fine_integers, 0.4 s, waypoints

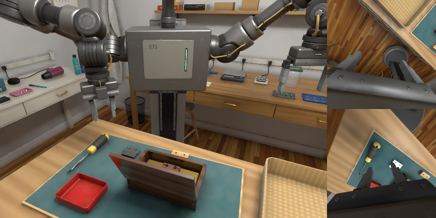R 406 -220 151, 0 1 -100, -43 90 1, 50. L 416 408 254, 0 0 -100, 0 -100 0, 110. Camera 1002 -7 488, -88 -2 -47, -1 100 -1
40582,-22022,15078,-6916,30644,109,5046,41616,40842,25420,-31414,-1,13,11000

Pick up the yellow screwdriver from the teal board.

42487,-26890,11322,4131,31156,61,5045,41608,40878,25420,-31412,-8,10,11000
